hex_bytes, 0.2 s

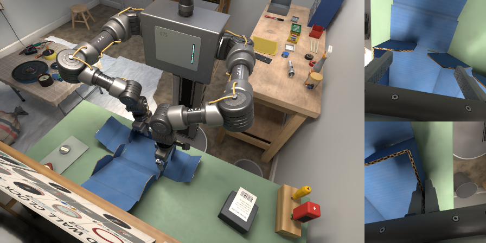R -137 873 589, 13 99 -6, 40 0 92, 2. L -25 819 429, 4 100 8, -40 9 -91, 110. Base. Camera 922, 4 79 61, 100 -5 0

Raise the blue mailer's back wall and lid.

800800800800800800FF87F2718849800800800000800800800
